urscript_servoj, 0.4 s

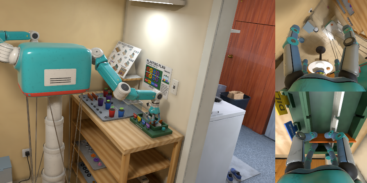R joints -52 19 70 75 54 -84 45, -253 -661 70, -2 0 -100, -69 -72 1, 31, tips 0 -23 123, 21 0 122, 0 22 122, -22 0 123. L joints 92 34 -71 97 -83 92 -8, 415 51 365, 0 0 -100, 0 -100 0, 126, tips 0 73 123, 73 0 123, 0 -73 123, -73 0 123. Torso joints 667. Base. Camera -1573 418 872, 78 -54 -32, -53 -84 12
servoj([-0.8989, 0.3329, 1.2268, 1.3117, 0.9346, -1.4633, 0.7903]) # right
rq_move(192) # right
set_thumb([0.000, -0.023, 0.123]) # right
set_index([0.021, 0.000, 0.122]) # right
set_middle([0.000, 0.022, 0.122]) # right
set_ring([-0.022, 0.000, 0.123]) # right
servoj([1.6060, 0.5948, -1.2346, 1.6975, -1.4428, 1.6121, -0.1394]) # left
rq_move(0) # left
set_thumb([0.000, 0.073, 0.123]) # left
set_index([0.073, 0.000, 0.123]) # left
set_middle([0.000, -0.073, 0.123]) # left
set_ring([-0.073, 0.000, 0.123]) # left
set_torso([0.667])
set_base([0.000, 0.000, 0.0000])

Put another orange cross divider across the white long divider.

servoj([-0.9511, 0.2951, 1.2383, 1.5502, 0.9613, -1.5832, 0.8964]) # right
set_thumb([0.000, -0.022, 0.123]) # right
set_index([0.023, 0.000, 0.122]) # right
set_middle([0.000, 0.022, 0.124]) # right
set_ring([-0.023, 0.000, 0.123]) # right
servoj([1.6057, 0.5947, -1.2348, 1.6962, -1.4429, 1.6120, -0.1407]) # left
set_base([0.000, 0.000, -0.0001])
